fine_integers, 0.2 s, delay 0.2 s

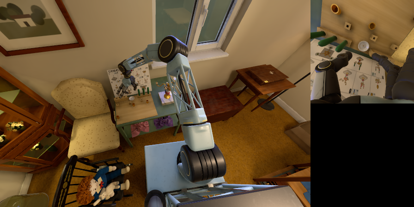R 773 339 929, -1 1 -100, -47 88 2, 58, tips 0 -42 176, 30 125 157, 0 39 178, -30 125 157. Base. Head -7 54. Camera 12 195 1740, 58 -7 -81, -13 -99 0
77333,33948,92946,7593,-30365,-239,5762,0,-4181,17571,3034,12501,15660,0,3911,17773,-3034,12481,15686,0,0,0,-1276,9511

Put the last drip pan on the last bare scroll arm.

77951,35535,85618,11796,-28983,-257,5697,0,-4230,17580,3034,12504,15656,0,3956,17781,-3034,12512,15710,0,0,1,-1277,9508
